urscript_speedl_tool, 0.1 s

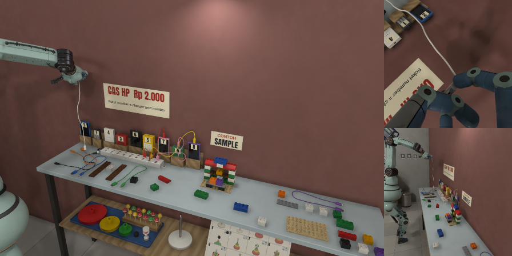R -578 360 1393, -16 57 81, -12 -82 56, 24, tips 0 27 98, 15 8 131, -16 5 131. Base. Camera 829, 1 39 92, 100 -4 0

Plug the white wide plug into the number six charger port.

speedl(in_tool([0.000, 0.000, 0.000, 0.00, 0.00, 0.00]), a=5)
rq_move(239)
set_thumb([0.000, 0.000, 0.000])
set_index([0.000, 0.000, 0.000])
set_middle([0.000, 0.000, 0.000])
set_base([0.000, 0.000, 0.00])
